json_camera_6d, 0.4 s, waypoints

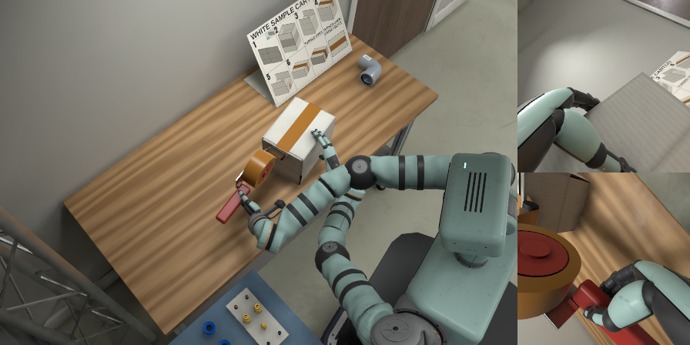R -53 69 1366, -62 -70 35, 16 33 93, 15, tips 18 26 104, 18 55 105, 4 52 105. L 195 -90 1520, -42 -44 79, 25 78 57, 81, tips 13 10 103, 18 -89 104, 4 -90 105. Base. Camera 1419, -4 -49 -87
{"right": {"position": [-0.053, 0.069, 1.366], "rotation": [0.767, -0.634, 0.095, 0.159, 0.331, 0.930], "gripper": 0.015, "thumb": [0.018, 0.026, 0.104], "index": [0.018, 0.055, 0.105], "middle": [0.004, 0.052, 0.105]}, "left": {"position": [0.195, -0.090, 1.520], "rotation": [0.874, -0.438, 0.212, 0.254, 0.782, 0.569], "gripper": 0.081, "thumb": [0.013, 0.010, 0.103], "index": [0.018, -0.089, 0.104], "middle": [0.004, -0.090, 0.105]}, "base": [0.000, 0.000, 0.000]}

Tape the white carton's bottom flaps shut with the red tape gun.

{"right": {"position": [-0.049, 0.066, 1.372], "rotation": [0.765, -0.639, 0.083, 0.167, 0.321, 0.932], "gripper": 0.000, "thumb": [0.007, 0.049, 0.094], "index": [0.017, 0.039, 0.099], "middle": [0.004, 0.043, 0.100]}, "left": {"position": [0.194, -0.088, 1.525], "rotation": [0.873, -0.440, 0.211, 0.264, 0.790, 0.553], "gripper": 0.072, "thumb": [0.013, 0.010, 0.104], "index": [0.017, -0.074, 0.107], "middle": [0.003, -0.076, 0.106]}, "base": [0.000, 0.000, 0.000]}
